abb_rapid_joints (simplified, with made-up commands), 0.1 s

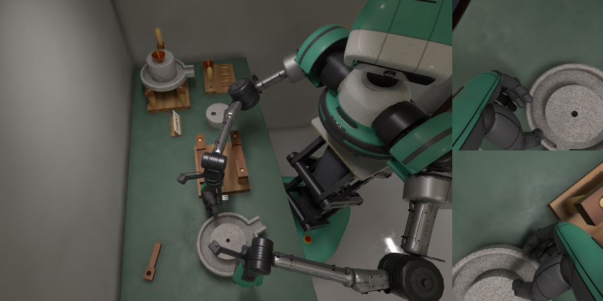R joints 60 22 -60 84 55 -87 143, 546 -5 84, 12 72 -69, 5 -70 -72, 42, tips 15 18 124, 21 75 126, 4 75 125, -12 76 122, -27 78 110. L joints 68 44 -61 88 70 -91 89, 534 180 141, -31 -53 -79, -54 -59 60, 42, tips 15 -18 124, 21 -75 125, 4 -75 125, -13 -76 122, -27 -78 109. Torso joints 259. Base. Camera 653 324 976, -24 -50 -83, -90 44 0
T_ROB_R: MoveAbsJ [59.5,22.1,-60.4,84.1,54.6,-86.6,142.8], v10, fine, tool0;
T_ROB_R: g_MoveTo 41.8;
T_ROB_R: Set_thumb [15.1,18.5,124.2];
T_ROB_R: Set_index [20.5,75.4,125.6];
T_ROB_R: Set_middle [3.7,75.1,125.0];
T_ROB_R: Set_ring [-12.2,76.2,122.1];
T_ROB_R: Set_little [-27.4,77.8,109.5];
T_ROB_L: MoveAbsJ [68.2,44.5,-60.9,88.2,70.3,-91.3,89.3], v10, fine, tool0;
T_ROB_L: g_MoveTo 41.9;
T_ROB_L: Set_thumb [15.2,-18.1,123.9];
T_ROB_L: Set_index [21.0,-75.1,125.3];
T_ROB_L: Set_middle [4.0,-74.8,125.1];
T_ROB_L: Set_ring [-12.5,-76.1,121.6];
T_ROB_L: Set_little [-27.3,-77.7,109.1];
Set_torso [258.8];
Set_base [0.0,0.0,0.0];

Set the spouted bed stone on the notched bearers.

T_ROB_R: g_MoveTo 41.6;
T_ROB_R: Set_thumb [15.0,18.6,124.2];
T_ROB_R: Set_index [20.5,75.2,125.6];
T_ROB_R: Set_ring [-12.2,76.3,122.1];
T_ROB_R: Set_little [-27.4,77.7,109.5];
T_ROB_L: MoveAbsJ [66.2,46.0,-59.2,89.7,70.7,-90.9,98.4], v80, fine, tool0;
T_ROB_L: g_MoveTo 42.3;
T_ROB_L: Set_thumb [15.3,-18.0,123.9];
T_ROB_L: Set_index [20.8,-75.3,124.9];
T_ROB_L: Set_middle [4.0,-75.0,125.2];
T_ROB_L: Set_ring [-12.5,-75.9,121.6];
T_ROB_L: Set_little [-27.3,-77.6,109.1];
